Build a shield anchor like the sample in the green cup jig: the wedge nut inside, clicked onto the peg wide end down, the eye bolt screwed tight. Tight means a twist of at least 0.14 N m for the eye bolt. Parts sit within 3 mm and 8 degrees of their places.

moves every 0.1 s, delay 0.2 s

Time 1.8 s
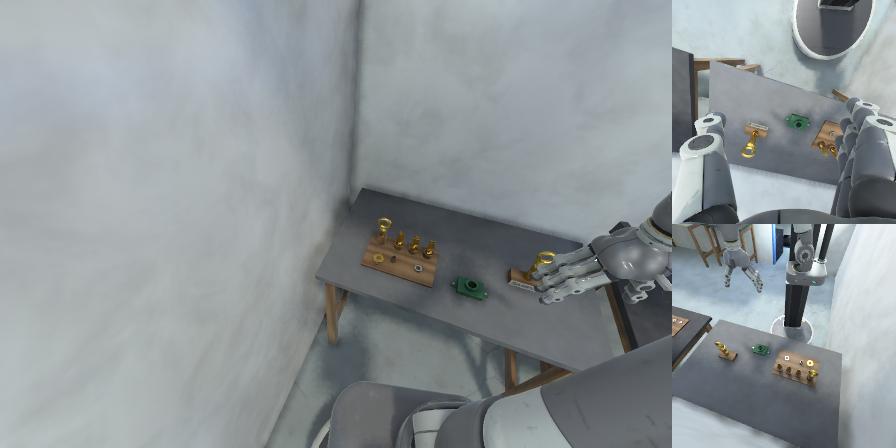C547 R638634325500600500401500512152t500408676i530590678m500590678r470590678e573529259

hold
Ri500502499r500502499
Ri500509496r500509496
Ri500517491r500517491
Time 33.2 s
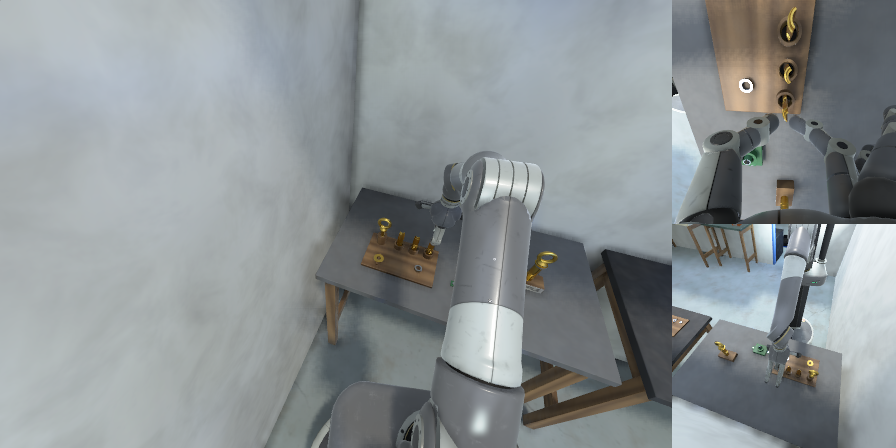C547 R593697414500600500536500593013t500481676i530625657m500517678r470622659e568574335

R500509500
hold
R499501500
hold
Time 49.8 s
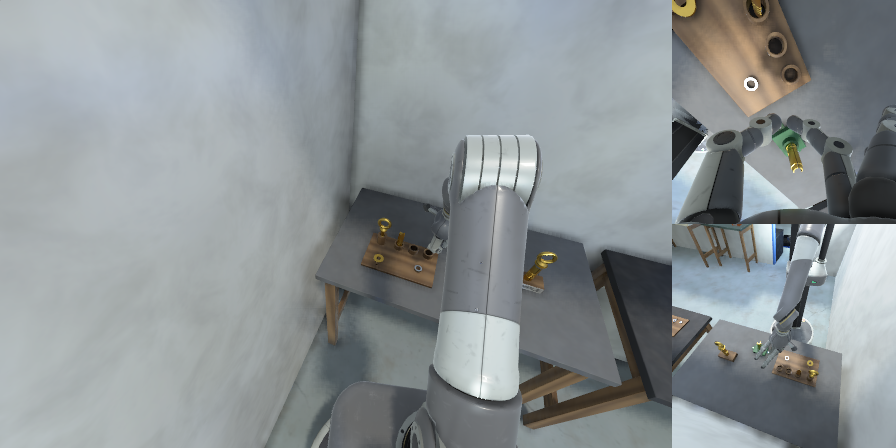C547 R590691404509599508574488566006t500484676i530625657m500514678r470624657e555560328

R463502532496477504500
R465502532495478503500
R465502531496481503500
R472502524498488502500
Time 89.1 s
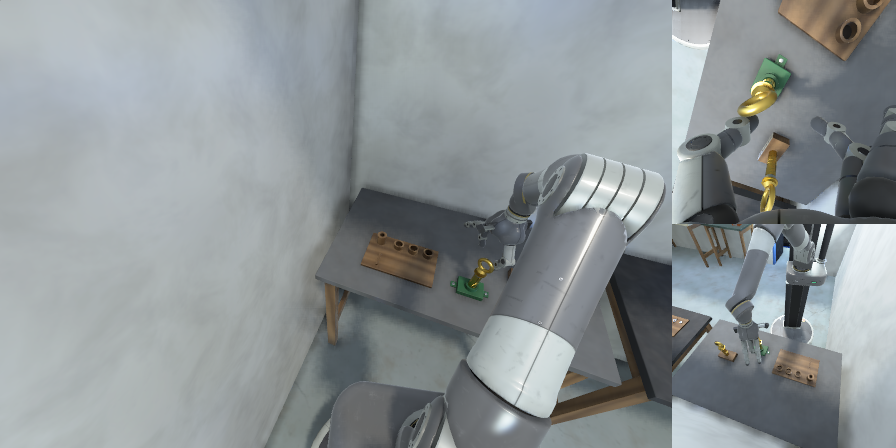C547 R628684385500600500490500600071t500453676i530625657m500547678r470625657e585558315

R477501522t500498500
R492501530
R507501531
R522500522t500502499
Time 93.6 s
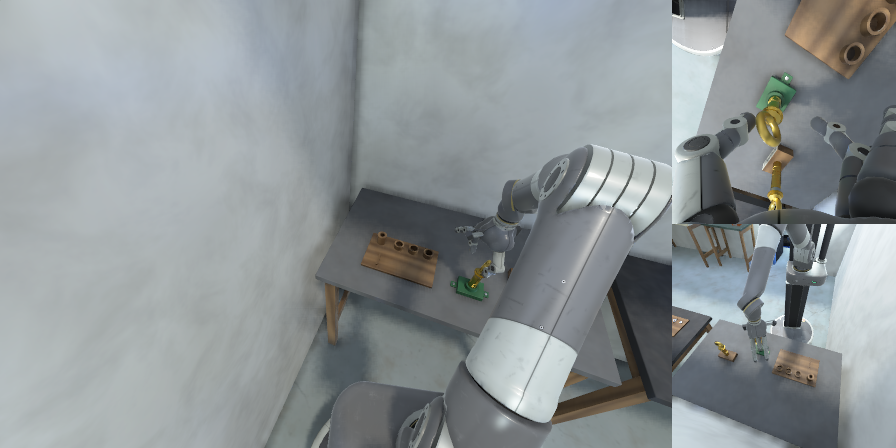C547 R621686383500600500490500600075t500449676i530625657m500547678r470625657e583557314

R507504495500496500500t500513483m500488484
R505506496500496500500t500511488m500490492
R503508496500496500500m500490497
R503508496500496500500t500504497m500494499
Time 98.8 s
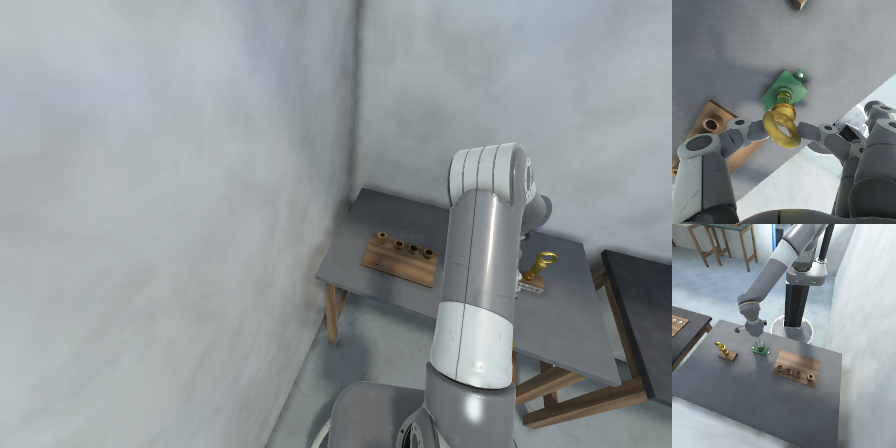C547 R624692378499600501528501404030t500473658i530607670m500526660r470608670e558565331

R503498500499487500500t500492501i500515489m500507500r500515489
R502494500500484500500t500491502i500515489m500509501r500513490
R500487499500484500500t500491501i500510492
R499479499500486500500t500496499r500503497
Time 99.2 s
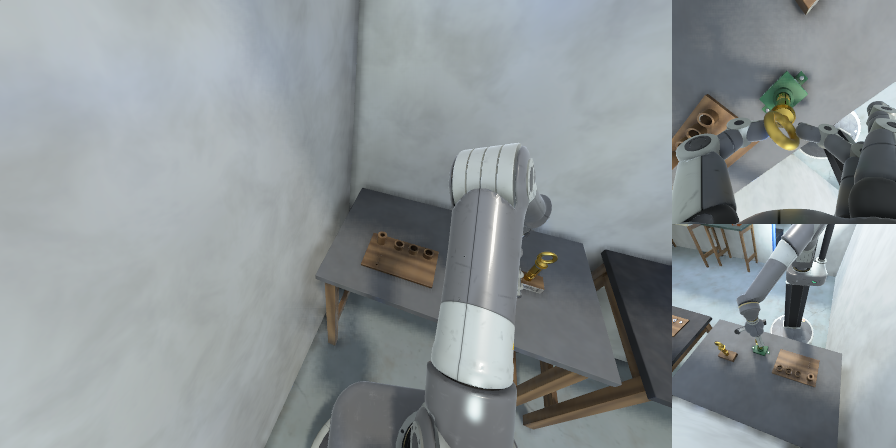C547 R625691378500600500542500409036t500469658i530617663m500529659r470620661e560564330

R499471500500490500500t500499499
R500465500500494500500
R500464500r500503497
R500466500
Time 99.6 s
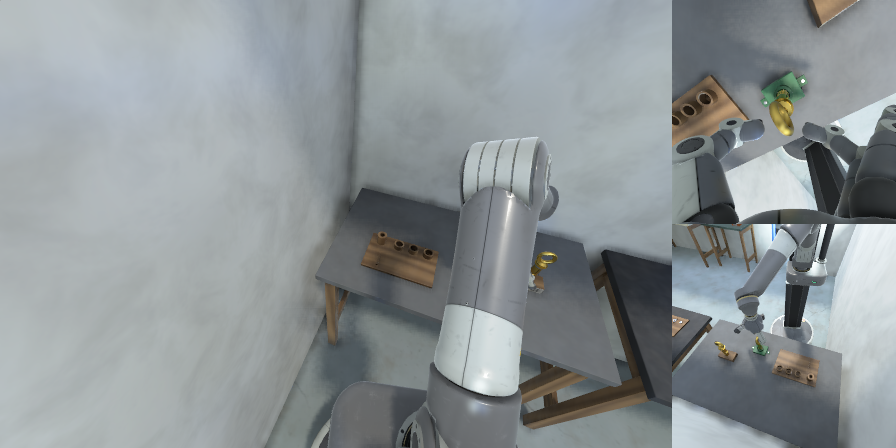C547 R625681377500600501559500419046t500464658i530624657m500533660r470622659e559557325

R500473500
R500482500
R500491500
hold
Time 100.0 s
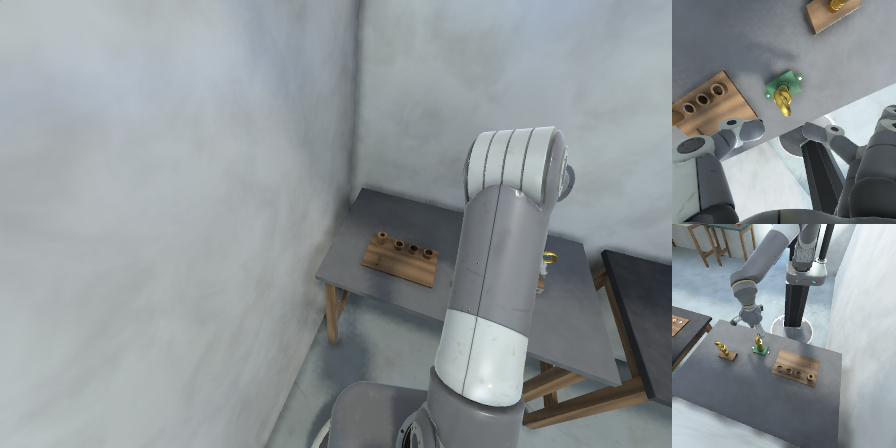C547 R625667377500600501559500420046t500464658i530624657m500533660r470622660e557552320

hold
R500500500
hold
hold
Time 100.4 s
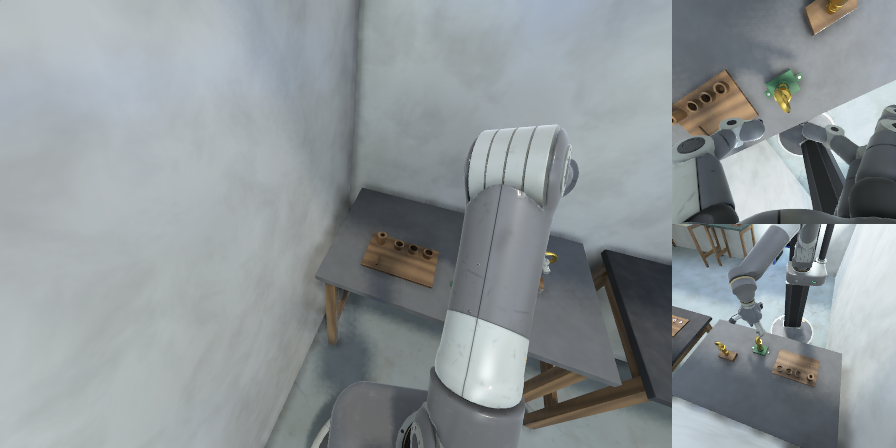C547 R625666377500600500559500420046t500464658i530624657m500533660r470622659e557552320

hold
hold
hold
hold
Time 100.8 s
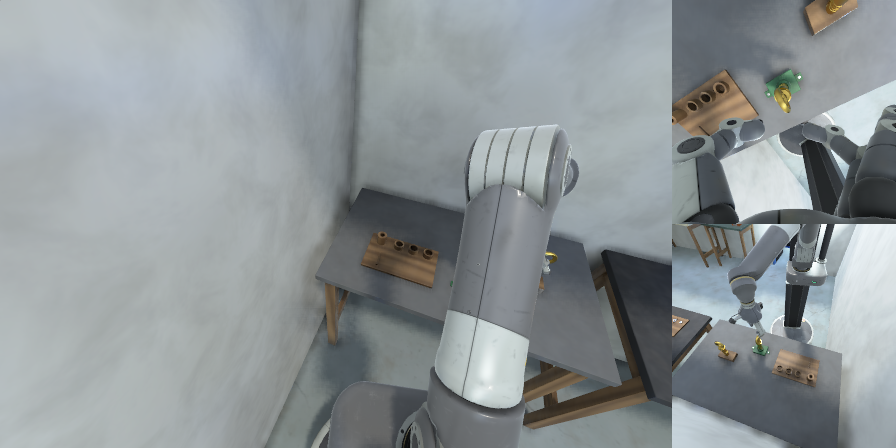C547 R625666377500600500559500420046t500464658i530624657m500533660r470622660e557552320

hold
hold
hold
hold
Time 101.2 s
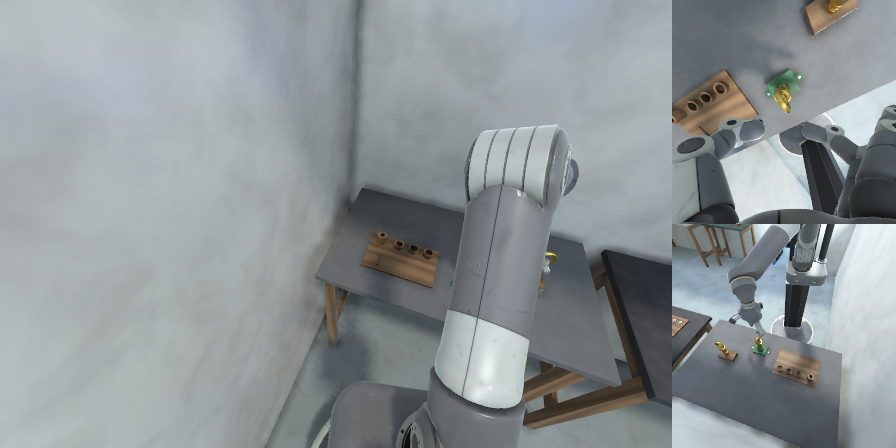C547 R625666377500600500559500420046t500464658i530624657m500533660r470622660e557552320

done
